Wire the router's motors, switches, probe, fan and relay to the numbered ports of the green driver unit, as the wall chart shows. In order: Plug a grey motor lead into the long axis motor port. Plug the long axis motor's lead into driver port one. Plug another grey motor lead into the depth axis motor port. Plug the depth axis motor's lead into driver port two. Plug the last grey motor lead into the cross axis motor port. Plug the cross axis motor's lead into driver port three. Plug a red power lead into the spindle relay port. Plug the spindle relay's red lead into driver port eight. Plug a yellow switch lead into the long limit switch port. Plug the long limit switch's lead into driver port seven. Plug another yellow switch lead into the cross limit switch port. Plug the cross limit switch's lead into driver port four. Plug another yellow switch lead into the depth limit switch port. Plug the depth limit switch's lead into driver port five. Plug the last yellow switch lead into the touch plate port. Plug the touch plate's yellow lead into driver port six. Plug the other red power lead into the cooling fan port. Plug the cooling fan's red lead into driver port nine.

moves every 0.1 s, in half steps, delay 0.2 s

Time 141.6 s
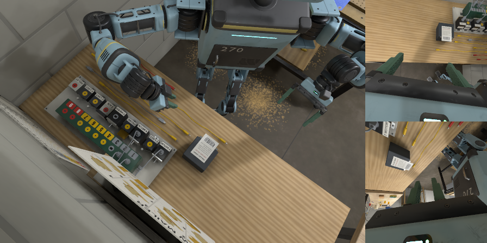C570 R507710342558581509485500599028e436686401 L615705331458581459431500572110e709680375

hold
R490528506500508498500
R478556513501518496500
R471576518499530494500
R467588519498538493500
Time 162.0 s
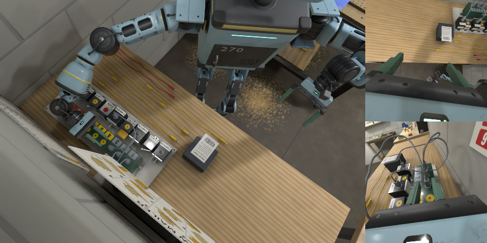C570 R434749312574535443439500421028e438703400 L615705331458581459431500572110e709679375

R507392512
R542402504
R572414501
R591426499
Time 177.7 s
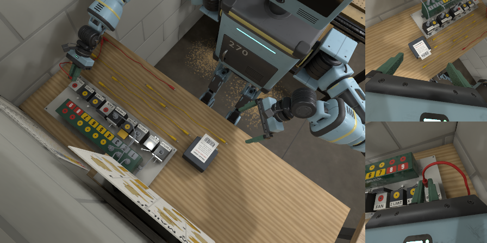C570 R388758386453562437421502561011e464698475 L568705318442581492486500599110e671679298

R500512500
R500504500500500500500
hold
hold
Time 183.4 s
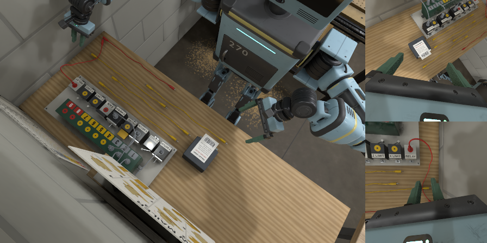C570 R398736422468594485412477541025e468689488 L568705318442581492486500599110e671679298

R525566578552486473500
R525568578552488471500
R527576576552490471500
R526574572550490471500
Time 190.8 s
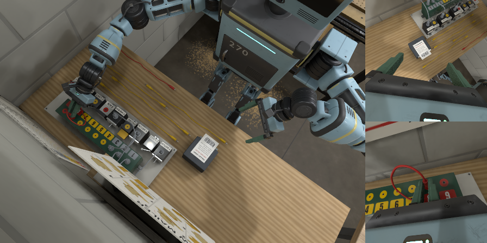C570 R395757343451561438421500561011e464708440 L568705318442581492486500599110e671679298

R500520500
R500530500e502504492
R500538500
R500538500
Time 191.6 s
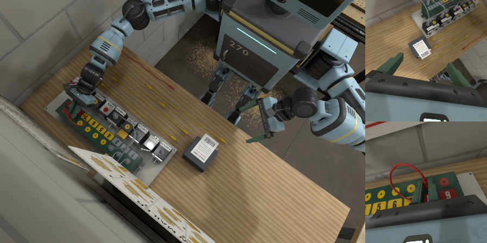C570 R394759343451559436421500562011e464708439 L569705318442581492486500599110e671679298

R502502500
hold
hold
R503498503
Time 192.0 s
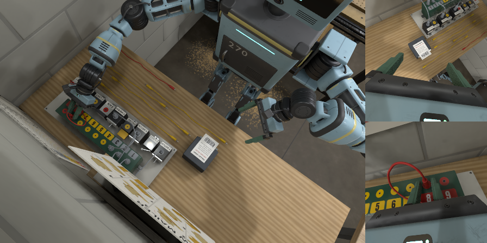C570 R394760343452562438421500561025e463708439 L568705318442581492486500599110e671680298

R507492512
R517480525
R531454542
R543430553
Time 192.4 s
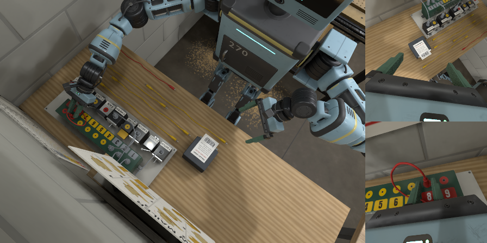C570 R396758345452562438421500561025e463707441 L568705318442581492486500599110e671679298

R540406549506498501500
R530392536516494504500
R523398526531486507500
R521418525544476513500e497448497
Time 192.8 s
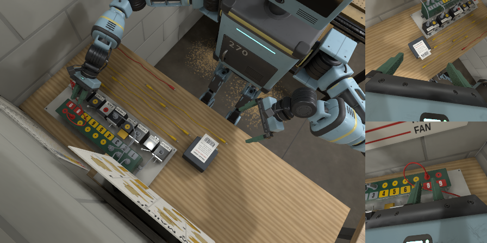C570 R403740355452563439420497560025e461700457 L568705318442581492486500599110e671679298

R521450525550470514500
R518480529553470513500
R515502530553470511500
R514508534553468511500
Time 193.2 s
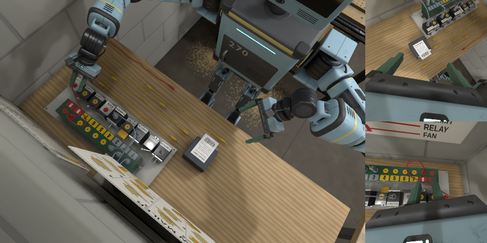C570 R408725361455576453412472540025e461690459 L568705318442581492486500599110e671679298

R514518536552468508500
R513528538552468506500
R513540542552466504500
R512550544551466502500
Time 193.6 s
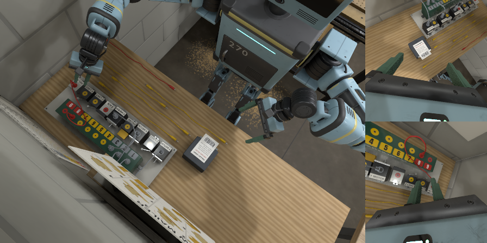C570 R411728368457587475410456503025e460686455 L568705318442581492486500599110e671679298

R511562548549466501500
R511570550549466499500
R508580551550466498500
R508586551550466496500e500514482
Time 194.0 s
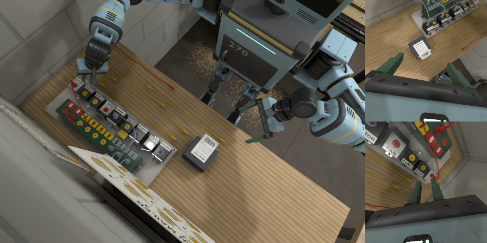C570 R414740378458591498416461463025e460687453 L568705318442581492486500599110e671679298

R508590551551466494500
R507586549549468491500
R504576542541474491500
R501552529528482494500
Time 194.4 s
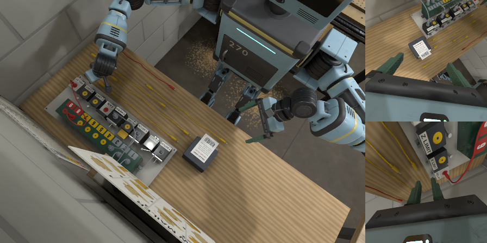C570 R416758390459588522429484431025e461691450 L568705318442581492486500599110e671679298

R502526517515492497500
R502508507504498499500
hold
hold
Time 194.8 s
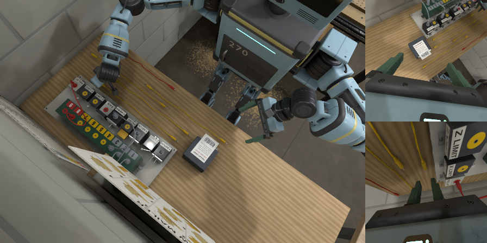C570 R416768395459585534437500422025e461695446 L568705318442581492486500599110e671679298

hold
R499538498500494500500
R497574495500488500500
R499572498
R499546498
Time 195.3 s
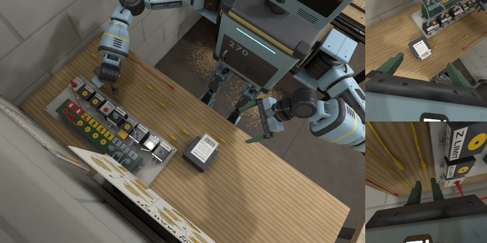C570 R416771395458585533438500421025e461697446 L568705318442581492486500599110e671679298

R500528500498498500500
R500518500
R500508500
hold
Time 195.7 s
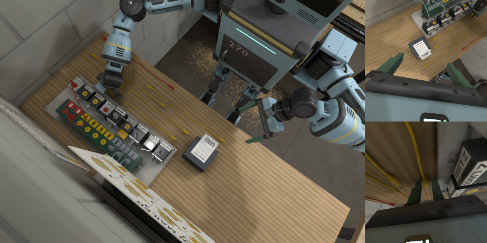C570 R416783395457585531442500419025e462702443 L568705318442581492486500599110e671679298

hold
R500508500500500500475
hold
hold
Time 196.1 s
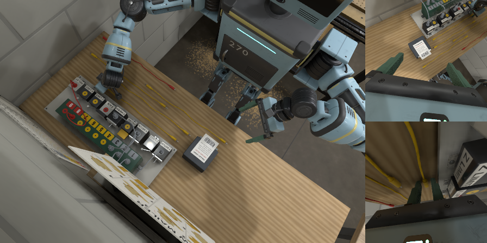C570 R416783395457585531442500419025e462702443 L569705318442581492486500599110e671679298

hold
hold
R500508502500500498500
hold
hold
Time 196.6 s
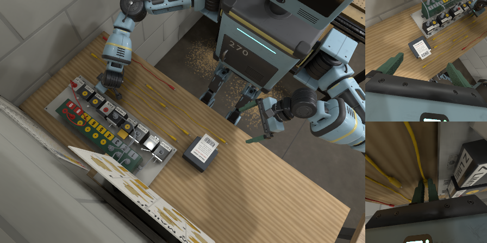C570 R416783395457585531442499419011e462702443 L569705318442581492486500599110e671679298

R500492502
R499472504
R501438513492506498500
R506422528482512496500
R510434560473518492500
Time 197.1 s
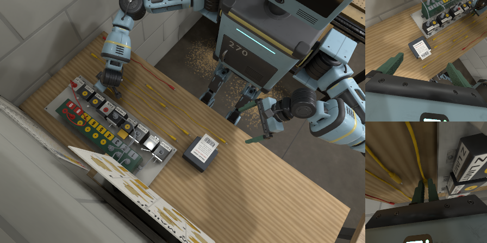C570 R416779395457585530441500419011e462701445 L568705318442581492486500599110e671679298

R514458588468522488500
R515476600464524487500
R515484600462524489500
R514490598460526488500
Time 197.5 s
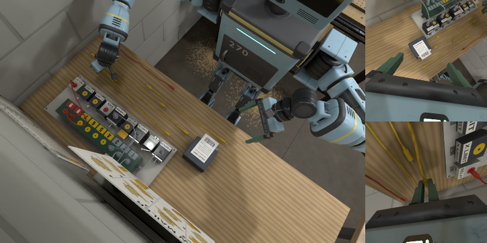C570 R418766410466593517430487430011e462694467 L568705318442581492486500599110e671679298

R513488593458528488500
R505474581458526488500
R494458558458526488500
R481444502458528488500
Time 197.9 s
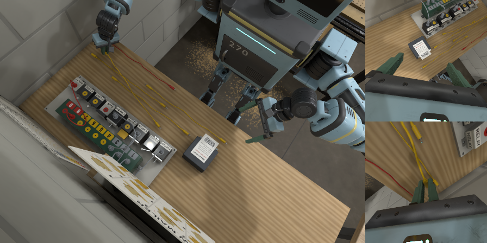C570 R420762431475597493416475451011e472691496 L568705318442581492486500599110e671679298

R471438448460528486500
R471440417460526488500
R470446409457526490500
R471450407457528490500
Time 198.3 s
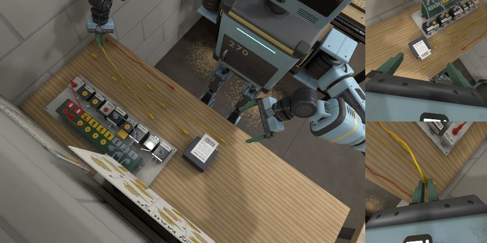C570 R417751431480593470407472475011e479689505 L568705318442581492486500599110e671679298

R471450405458528488500
R472454401460526488500
R471460398461526491500
R468470394461526491500
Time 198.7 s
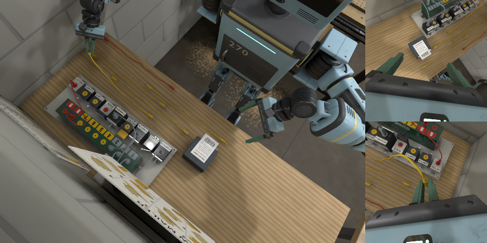C570 R410738407479579443403479506011e473689497 L568705318442581492486500599110e671679298

R467486396461524491500e471500442
R472524409465522492500
R476560428469520493500
R487594460479514495500
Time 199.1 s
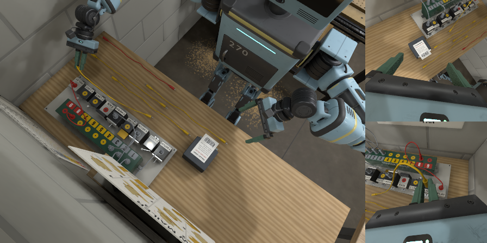C570 R403733384472562427405492529011e467690486 L568705318442581492486500599110e671679298

R495602486488508499500
R500590500496504501500
R501570504
R501546502500500500500
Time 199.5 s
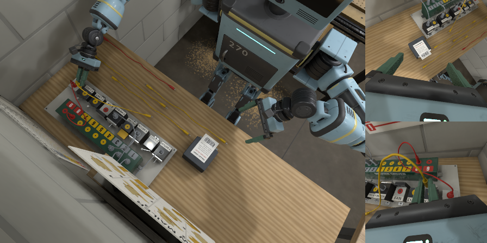C570 R401753376468553421408500538011e464697477 L568705318442581492486500599110e671679298

R500528502
R500512500
hold
hold
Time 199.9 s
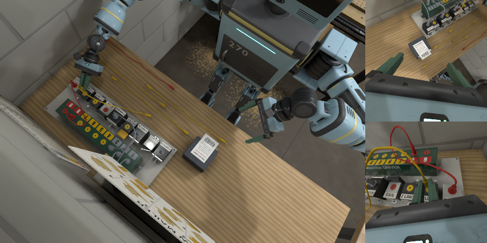C570 R401761377467552421408500538011e465703475 L568705318442581492486500599110e671679298

hold
hold
hold
hold
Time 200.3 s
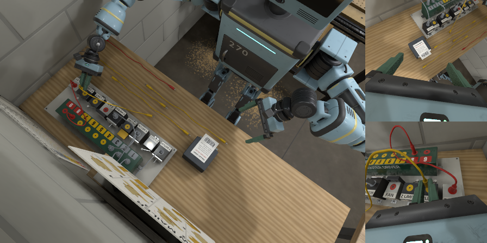C570 R401761377467552421408500538011e465703475 L568705318442581492486500599110e671679298

hold
hold
hold
hold
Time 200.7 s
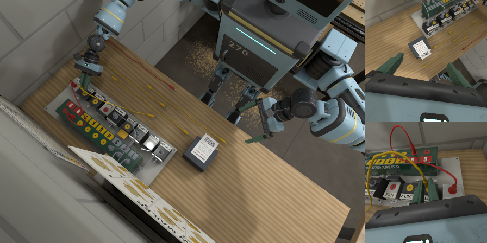C570 R401761377467552421408500538011e465703475 L568705318442581492486500599110e671679298

hold
hold
hold
R499506498
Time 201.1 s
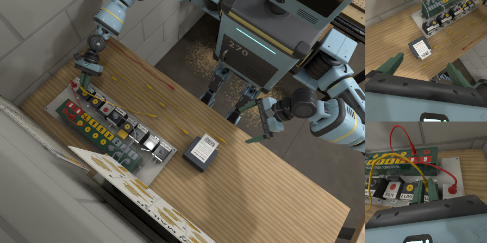C570 R401761377467552421408500538011e465703475 L568705318442581492486500599110e671679298

R497510497
R498514500
R498512500
R500512500
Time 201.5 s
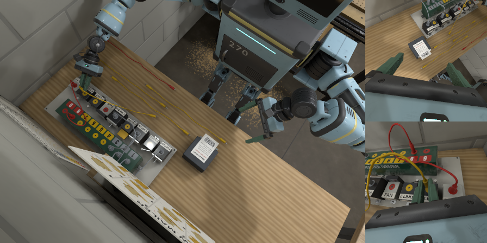C570 R400763376467553421408500538011e465704474 L568705318442581492486500599110e671679298

R500512500
R500514500
R500514498
R500512500500500500500
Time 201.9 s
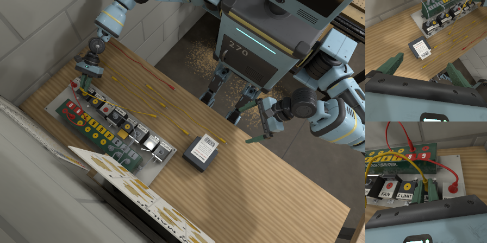C570 R400766377467552421408500538011e465706473 L568705318442581492486500599110e671679298

hold
hold
hold
hold
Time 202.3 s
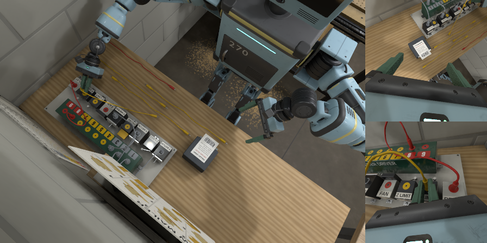C570 R400767377467552421408500539011e465707473 L568705318442581492486500599110e671679298

hold
R500512500
R500522500
R500530500
R502538500
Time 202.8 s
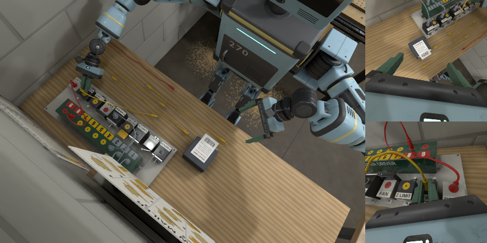C570 R400767376467551421408500539011e465708473 L569705318442581492486500599110e671679298

R502538500
hold
hold
hold
